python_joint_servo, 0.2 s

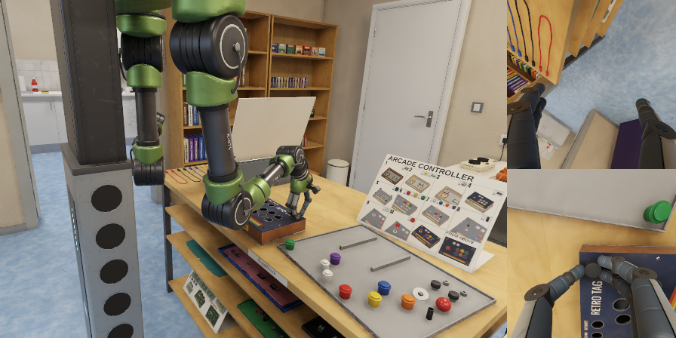R joints -22 5 102 -11 -68 -164, 528 -57 875, 0 -1 -100, -99 -12 1, 18, tips 0 -18 145, 12 17 146, -12 18 146. L joints 69 -9 126 -30 -114 -46, 166 595 941, 16 53 -83, -85 -36 -39, 126, tips 0 75 145, 12 -74 147, -12 -74 147. Torso joints 665. Base. Camera -236 -837 1366, 55 78 -29, 82 -57 4
right.servo_j([-0.391, 0.085, 1.780, -0.188, -1.195, -2.865])
right.gripper.move(0.018)
right.move_thumb(0.000, -0.018, 0.145)
right.move_index(0.012, 0.017, 0.146)
right.move_middle(-0.012, 0.018, 0.146)
left.servo_j([1.203, -0.154, 2.204, -0.522, -1.981, -0.802])
left.gripper.move(0.126)
left.move_thumb(0.000, 0.075, 0.145)
left.move_index(0.012, -0.074, 0.147)
left.move_middle(-0.012, -0.074, 0.147)
torso.move(0.665)
base.move(0.000, 0.000, 0.000)

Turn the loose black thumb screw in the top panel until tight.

right.servo_j([-0.427, 0.099, 1.759, -0.363, -1.259, -2.584])
right.gripper.move(0.000)
right.move_thumb(0.000, 0.000, 0.137)
right.move_index(0.012, 0.003, 0.141)
right.move_middle(-0.012, 0.003, 0.140)
